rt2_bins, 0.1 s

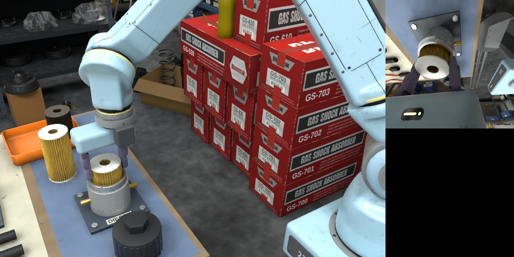R 431 -304 97, 1 0 -100, -100 -5 -1, 57. Base. Camera 602 270 524, -42 -74 -52, -87 50 0

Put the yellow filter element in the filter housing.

0 128 128 128 128 128 128 88 128 128 128
